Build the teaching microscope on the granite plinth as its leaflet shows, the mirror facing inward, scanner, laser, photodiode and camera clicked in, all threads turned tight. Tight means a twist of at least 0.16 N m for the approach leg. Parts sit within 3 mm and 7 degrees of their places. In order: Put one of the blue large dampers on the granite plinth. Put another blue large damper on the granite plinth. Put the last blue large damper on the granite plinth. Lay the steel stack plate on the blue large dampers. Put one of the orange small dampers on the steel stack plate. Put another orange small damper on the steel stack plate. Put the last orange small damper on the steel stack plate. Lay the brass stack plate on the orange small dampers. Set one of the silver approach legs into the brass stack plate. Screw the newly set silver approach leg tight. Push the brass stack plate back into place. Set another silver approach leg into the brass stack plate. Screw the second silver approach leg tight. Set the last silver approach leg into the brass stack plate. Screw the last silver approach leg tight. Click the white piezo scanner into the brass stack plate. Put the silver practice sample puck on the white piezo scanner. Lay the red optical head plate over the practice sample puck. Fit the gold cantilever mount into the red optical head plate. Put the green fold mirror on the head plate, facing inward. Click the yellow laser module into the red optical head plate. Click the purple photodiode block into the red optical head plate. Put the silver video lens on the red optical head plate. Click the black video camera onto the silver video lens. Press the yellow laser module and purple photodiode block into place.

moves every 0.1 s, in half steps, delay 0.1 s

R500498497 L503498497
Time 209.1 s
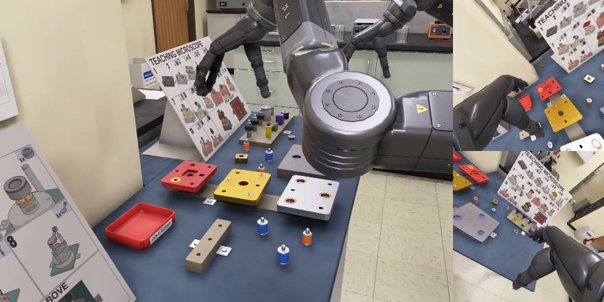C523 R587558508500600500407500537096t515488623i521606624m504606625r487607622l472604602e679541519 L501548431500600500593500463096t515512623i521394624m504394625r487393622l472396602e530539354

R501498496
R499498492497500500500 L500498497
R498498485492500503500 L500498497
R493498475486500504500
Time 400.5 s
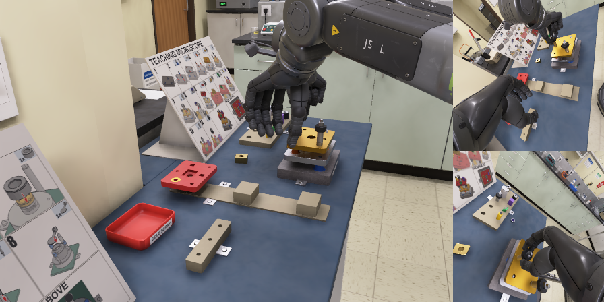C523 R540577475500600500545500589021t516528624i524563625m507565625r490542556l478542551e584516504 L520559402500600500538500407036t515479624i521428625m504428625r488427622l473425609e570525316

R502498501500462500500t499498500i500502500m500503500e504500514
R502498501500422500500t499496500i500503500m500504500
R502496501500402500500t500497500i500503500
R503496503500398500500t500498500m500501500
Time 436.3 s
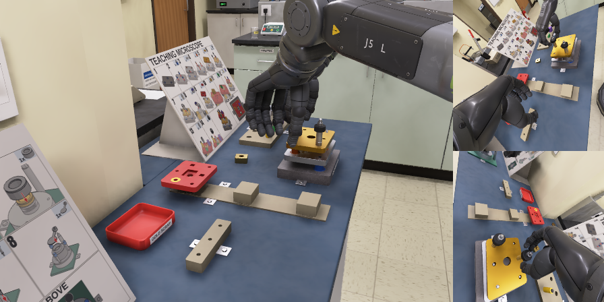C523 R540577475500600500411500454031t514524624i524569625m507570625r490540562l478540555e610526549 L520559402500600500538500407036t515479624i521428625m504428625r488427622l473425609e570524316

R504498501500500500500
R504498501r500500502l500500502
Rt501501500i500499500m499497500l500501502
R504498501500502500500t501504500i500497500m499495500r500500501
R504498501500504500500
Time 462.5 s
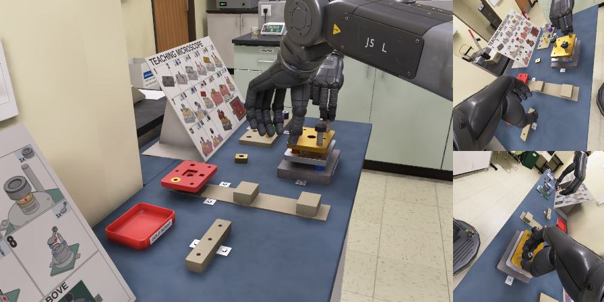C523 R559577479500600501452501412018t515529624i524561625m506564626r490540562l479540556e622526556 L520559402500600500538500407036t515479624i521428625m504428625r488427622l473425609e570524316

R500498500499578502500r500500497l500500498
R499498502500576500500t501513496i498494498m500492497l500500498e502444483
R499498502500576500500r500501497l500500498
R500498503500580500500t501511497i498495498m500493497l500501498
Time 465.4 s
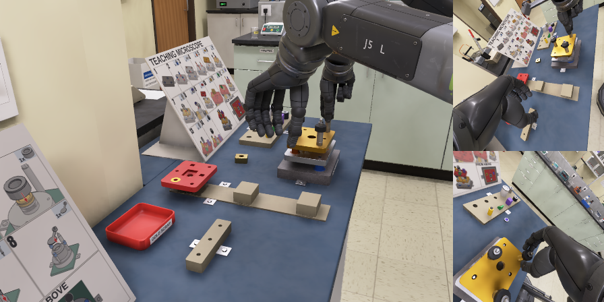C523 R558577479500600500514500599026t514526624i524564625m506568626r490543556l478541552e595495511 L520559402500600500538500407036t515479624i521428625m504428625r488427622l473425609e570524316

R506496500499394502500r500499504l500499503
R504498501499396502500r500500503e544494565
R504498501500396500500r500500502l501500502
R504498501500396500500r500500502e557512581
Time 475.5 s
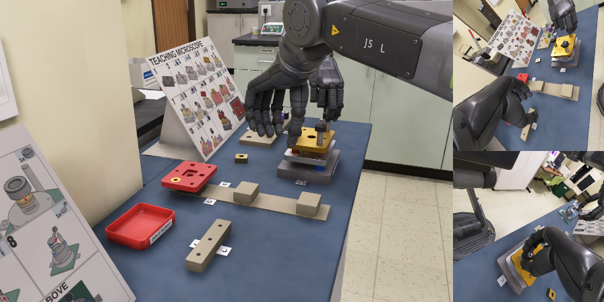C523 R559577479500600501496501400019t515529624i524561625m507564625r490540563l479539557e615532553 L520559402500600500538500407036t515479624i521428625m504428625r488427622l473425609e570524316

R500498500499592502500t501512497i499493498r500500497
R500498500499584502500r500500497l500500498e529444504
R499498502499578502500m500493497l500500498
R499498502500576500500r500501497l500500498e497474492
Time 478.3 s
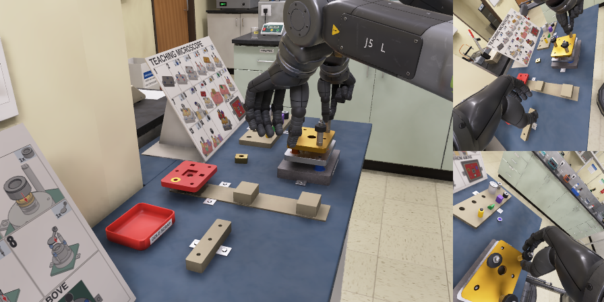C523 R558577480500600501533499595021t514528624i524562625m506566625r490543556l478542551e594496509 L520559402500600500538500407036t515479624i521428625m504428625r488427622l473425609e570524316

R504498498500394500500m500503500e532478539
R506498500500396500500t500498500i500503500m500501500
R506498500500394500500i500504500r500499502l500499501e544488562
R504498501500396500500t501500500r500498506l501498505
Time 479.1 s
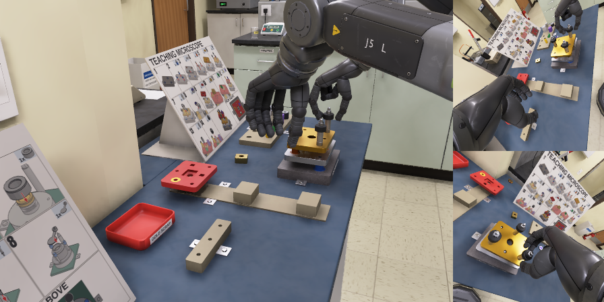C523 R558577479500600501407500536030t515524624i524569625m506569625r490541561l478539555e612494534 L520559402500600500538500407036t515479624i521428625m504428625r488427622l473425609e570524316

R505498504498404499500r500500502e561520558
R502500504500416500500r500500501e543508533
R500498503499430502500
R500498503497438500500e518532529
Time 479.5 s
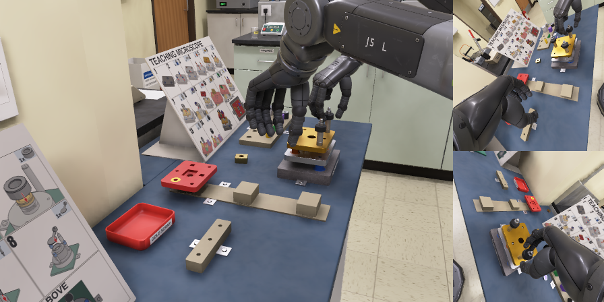C523 R559577479500600501406501467030t515524624i524569625m506569625r490540566l478539559e624497546 L520559402500600500538500407036t515479624i521428625m504428625r488427622l473425609e570524316

R499498504497438500500e505568539
R499498504499436502500e497592543
R502500504500434500500e488604535
R503500503500428500500e476610521 Le497506500
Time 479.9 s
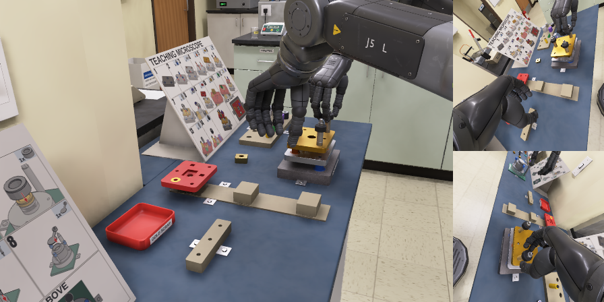C523 R559577479500600500430500428030t515524624i524569625m506569625r490540566l478539559e626510554 L520559402500600500538500407036t515479624i521428625m504428625r488427622l473425609e570524316

R503500503500414500500e458612503
R500498503500400500500 Le502490501
R502502501500394500500
R500494500499406502500
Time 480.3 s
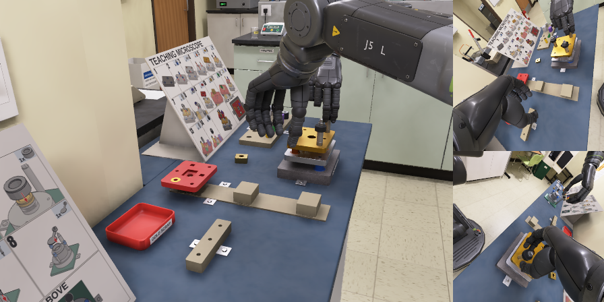C523 R559577480501600500484500401030t515524624i524569625m506569625r490540566l478539559e618531555 L520559402500600500538500407036t515479624i521428625m504428625r488427622l473425609e570525316

R503500500500444500500
hold
R503498503
hold
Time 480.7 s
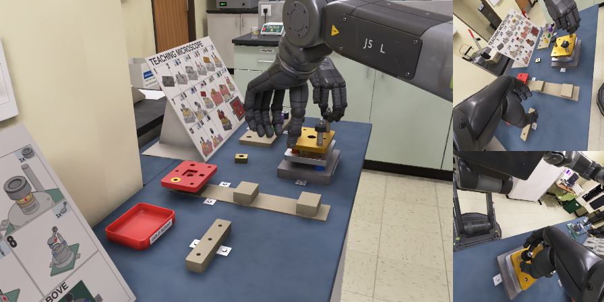C523 R559577479500600499528499404030t515524624i524569625m506569625r490540566l478539559e609534549 L520559402500600500538500407036t515479624i521428625m504428625r488427622l473425609e570524316

hold
hold
R500498500
hold
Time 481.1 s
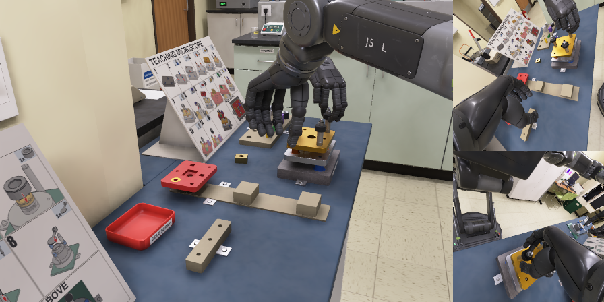C523 R559577480500600500527500404030t515524624i524569625m506569625r490540566l478539559e609534549 L520559402500600500538500407036t515479624i521428625m504428625r488427622l473425609e570524316

hold
R503500503500502500500i499499500m500499500
R503500500500504500500t500504500i499495500m500495500
R503500500
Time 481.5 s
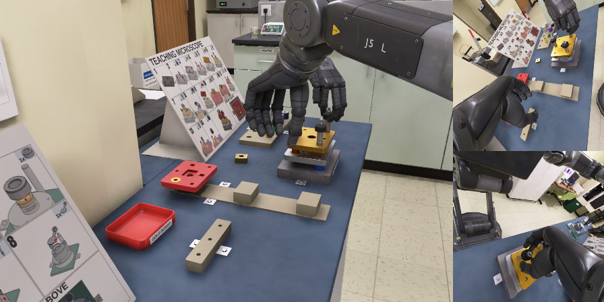C523 R559577480500600500527500404030t515524624i524569625m506569625r490540566l478539559e609534549 L520559402500600500538500407036t515479624i521428625m504428625r488427622l473425609e570524316

Ri500495500m500495500
Rt500503500i500495500m500495500
Rt500499500i500495500m500499500
Rt500502500i500499500m500498499
R503498503500508500500t501508498i500498499m500496498r500500499l501501499
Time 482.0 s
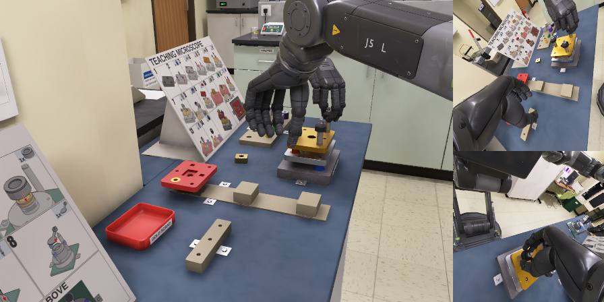C523 R559577479500600500526500403021t515527624i524563626m506564626r490540566l478539559e609534549 L520559402500600500538500407036t515479624i521428625m504428625r488427622l473425609e570524316

R502500501500544500500t501511497i499497498m500495497r500500497l501501497
R502498501502582501500m500495498e558476537
R502498501500598503500t501510498i499495499m500494498r500500497
R501498498499600502500t501510498i499494499m500493498r500500497l501500498e556452527
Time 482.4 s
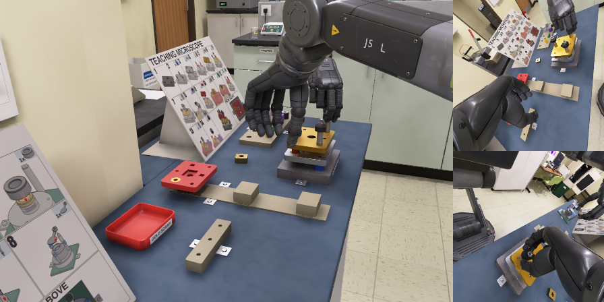C523 R559577479501600501495501400020t515529624i524563625m506564625r490540563l479540557e615532553 L520559402500600500538500407036t515479624i521428625m504428625r488427622l473425609e570523316

R501498498499592502500t501512497i499493498m499492497l500500498e542442513
R500498500499582502500t501514496i499493498m499492497r500500497l500500498
R500496500499576502500r500501497l500500498
R500498500500576500500l500501498e495480493
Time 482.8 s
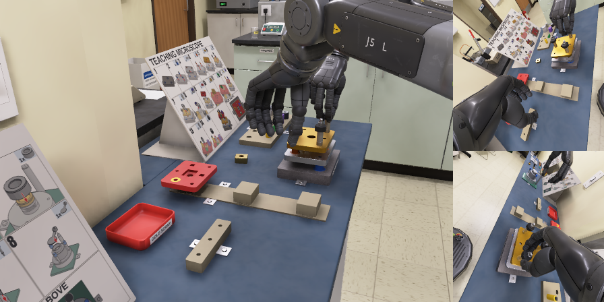C523 R558577479500600501434500425019t515528624i524562625m506563625r490540560l479540555e624521557 L520558402500600500538500407036t515479624i521428625m504428625r488427622l473425609e570523316

R499498502500576500500i499494498r500501498l500501498
R499498502500580500500
R499498502500590500500r500501498l500501498
R497498500500600500500t502512497i499495499m500493498
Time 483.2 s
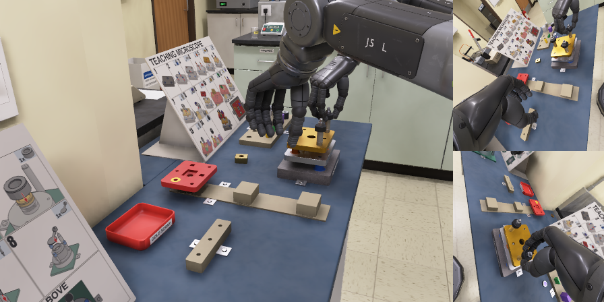C523 R558577479500600500404500471019t515529624i524562625m506563625r490541558l478541552e622517554 L520559402500600500538500407036t515479624i521428625m504428625r488427622l473425609e570524316

R499498502500604500500t502514496i499494498
R499498502500606500500m500493497r499501499e421472423
R499498502500606500500
R499498502501606498500e435470414
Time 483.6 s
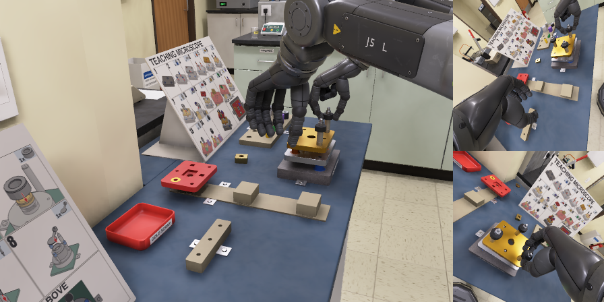C523 R558577479500600499410500544019t515528624i524561625m506563626r490542556l478541551e607512542 L520559402500600500538500407036t515479624i521428625m504428625r488427622l473425609e570524316

R499498502501606498500e448454407
R502498501501608498500e457464415
R502498501501608498500e468468421
R502498501500606500500e479462423
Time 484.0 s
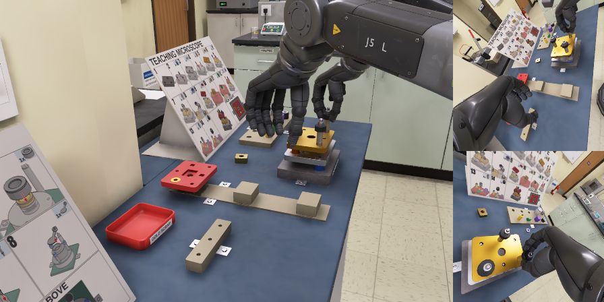C523 R558577479500600500466500594019t514528624i524561625m506563625r490542556l478542551e596506524 L520559402500600500538500407036t515479624i521428625m504428625r488427622l473425609e570523316

R502498501500606500500e487464430
R500496500498596499500e493468438
R500496500498556499500
hold
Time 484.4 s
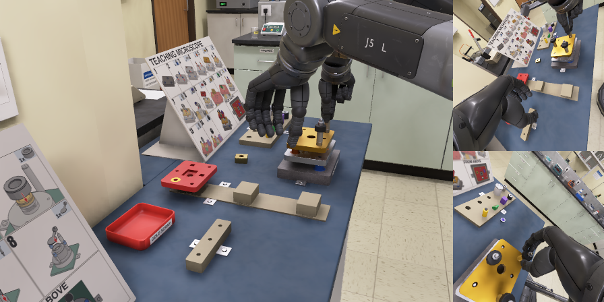C523 R558577480500600501539499592018t514529624i524561625m506563625r490542556l478542551e593498510 L520559402500600500538500407036t515479624i521428625m504428625r488427622l473425609e570524316

Rt504514496m500491497r500501500
Rt504511498i499496499m500493498
Rt504510498i499497499
R501498498t503509498m500494498
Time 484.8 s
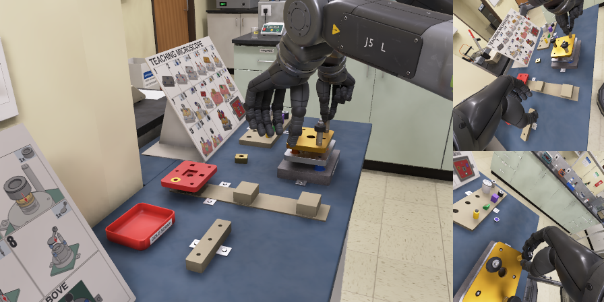C523 R557577480500600501547499588019t515529624i524561625m506563626r490543556l478542551e593498509 L520559402500600500538500407036t515479624i521428625m504428625r488427622l473425609e570524316

R501498498499498502500t501504499i500498499m500497499e501494493
R500498500499496502500t499500500i500499500m500500499
Rt499498500i500500499m500501500
R502498501500498500500t499498500i500501500m500501500
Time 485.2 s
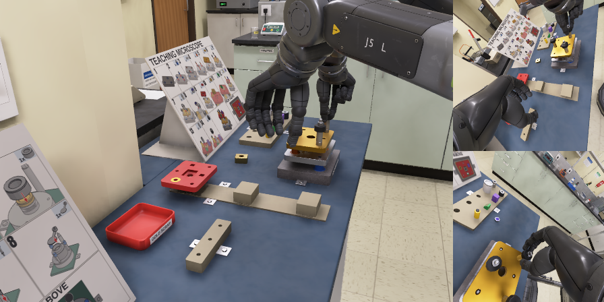C523 R557577480500600500545500589020t516529624i524563625m506565626r490543556l478542551e593497508 L520559402500600500538500407036t515479624i521428625m504428625r488427622l473425609e570524316

R503498500500468500500t500497500i500502500m500502500
R503498500500426500500t500496499i500503500m500503499
R504498498500402500500t500498500m500503499
R504498498500396500500e529478533
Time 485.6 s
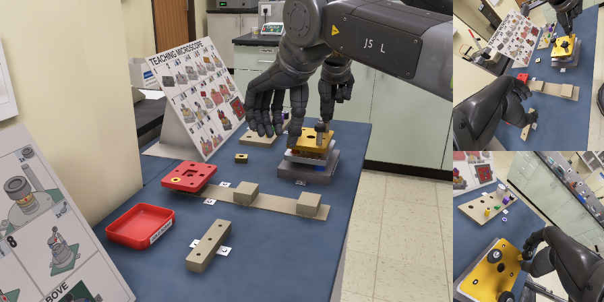C523 R557577479500600500521500598026t515526624i524565625m506567626r490543556l478542551e595495510 L520559402500600500538500407036t515479624i521428625m504428625r488427622l473425609e570524316

R506498500500396500500i500502500m500502500r500499502l500499501
R506498500500396500500i500502500m500501500r500498506l501498505e542486558
R506498500500394500500i500502500r500499504l500499504
R504498501500396500500r500497504l500499503e554506581
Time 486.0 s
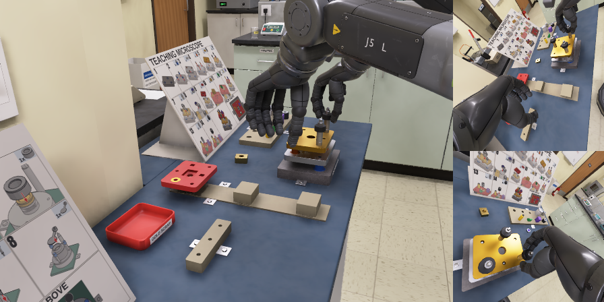C523 R558577479500600500447500585029t515525624i524568625m506570625r490542558l478540552e602492520 L520559402500600500538500407036t515479624i521428625m504428625r488427622l473425609e570523316

R504498501499396502500r500498504l500500502
R504498501499394502500e567524588
R505500504498398499500l501500502
R503498503498402499500r500500502e562524562
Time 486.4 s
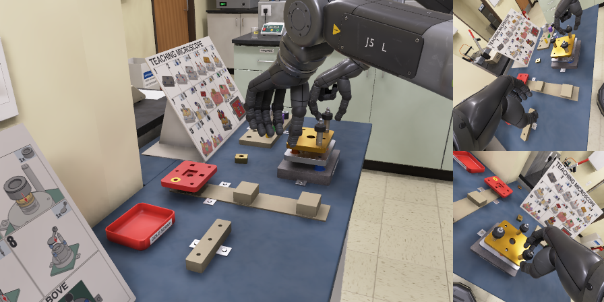C523 R558577479500600500403500523030t515525624i524569625m506570625r490539564l478540556e614495538 L520559402500600500538500407036t515479624i521428625m504428625r488427622l473425609e570523316

R502500504498412499500r500501501l501500502e550512541
R502498504499426502500r500501501
R500498503499436502500m500499500r500501501l500500502
R500498503497440500500e509544529
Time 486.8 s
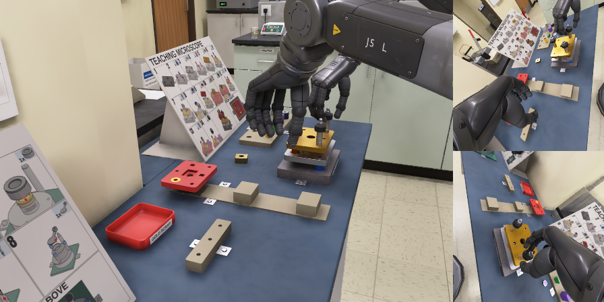C523 R559577479500600501409501459030t515525624i524569625m506570625r490540565l479540558e625498547 L520559402500600500538500407036t515479624i521428625m504428625r488427622l473425609e570524316

R499498504497438500500e501580541
R500500506500434500500e491602540
R502500504500432500500e481608528
R502498504500420500500e464608508
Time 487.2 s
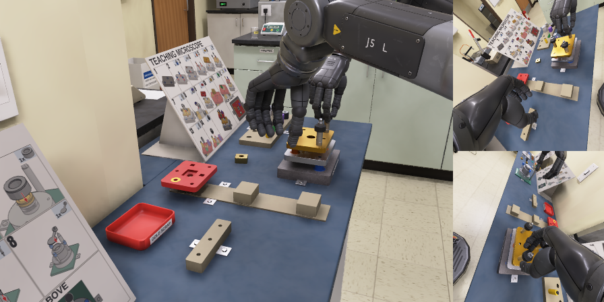C523 R559577479500600500437500422029t515525624i524569625m506569625r490540566l478540559e625513554 L520559402500600500538500407036t515479624i521428625m504428625r488427622l473425609e570524316

R502500504500404500500
R502500501500394500500
R500498500499398502500e432524456
R501498498500432500500
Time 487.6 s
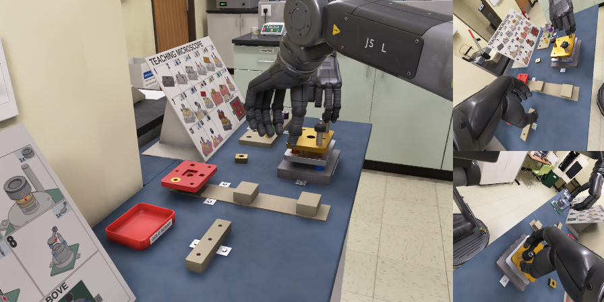C523 R559577480500600500498500400029t515525624i524569625m506569625r490540566l478540559e615531553 L520559402500600500538500407036t515479624i521428625m504428625r488427622l473425609e570524316

hold
hold
R502498504500500500500
hold
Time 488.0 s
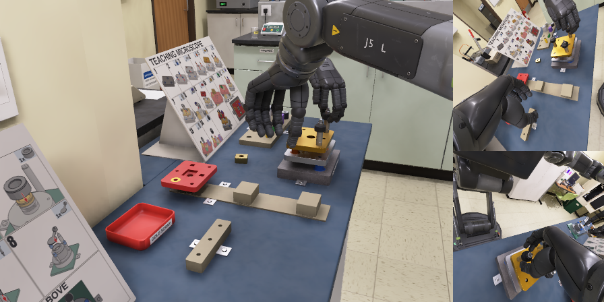C523 R559577479500600500528500404029t515525624i524569625m506569625r490540566l478540559e609532549 L520559402500600500538500407036t515479624i521428625m504428625r488427622l473425609e570523316

hold
R500498500502502501500t500502500i500499500m500498500
R502500501502504501500t500505500i500496500m500495500
hold
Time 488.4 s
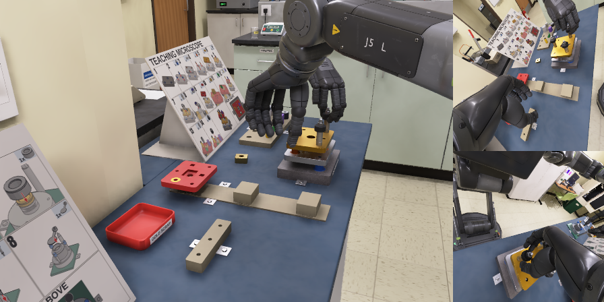C523 R558577479500600500527500404029t515525624i524569625m506569625r490540566l478540559e609532548 L520559402500600500538500407036t515479624i521428625m504428625r488427622l473425609e570523316

R503498503t500504500i500496500m500495500
Rt500499500i500496500m500495500
Ri500496500m500500499
Ri500496501
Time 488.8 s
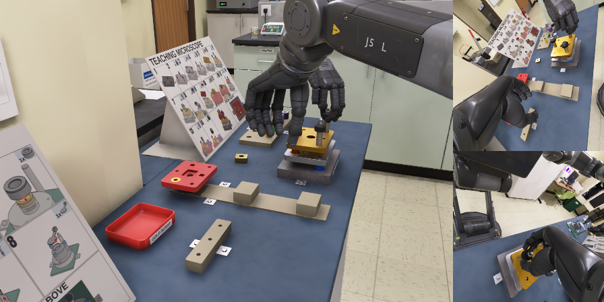C523 R558577480500600500526500403021t515528625i524564625m507564626r490540566l478540559e609532549 L520559402500600500538500407036t515479624i521428625m504428625r488427622l473425609e570523316

R502498501500508500500i500496500m500501499
R502498501500546500500t501505499i499499499m500497499
R502500501500586500500t501510498i499498498m500494499r500500497l501500498e561476540
R503498500499600502500i499498499
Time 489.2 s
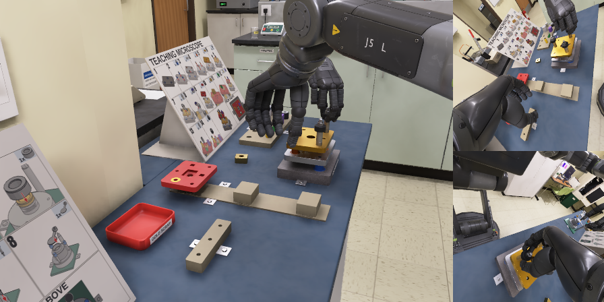C523 R558577479501600501513500401021t515527624i524561626m507564625r490540566l478540559e612531550 L520559402500600500538500407036t515479624i521428625m504428625r488427622l473425609e570523316

R503496500499594502500t501509498i499495499r500500497l501500497e556446525
R501498498499586502500t501510497i499494498m499494498r500500497
R501498498500580500500t502512497m499493498r500500497l501500498
R501498498500572500500t502513497i499494498r500500497l500500498
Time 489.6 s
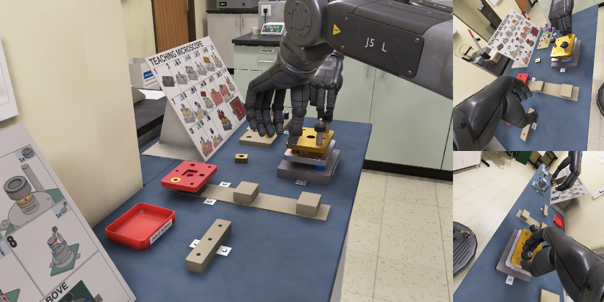C523 R558577479500600500446500416019t515529624i524562625m506563625r490540563l479540557e623521556 L520559402500600500538500407036t515479624i521428625m504428625r488427622l473425609e570524316

R501498498500572500500r500500497l500500498
R503498500500574500500l500500498e488486489
R500498500500574500500m500494497r500501497l500501498e474518493
R500498500500582500500e452540485
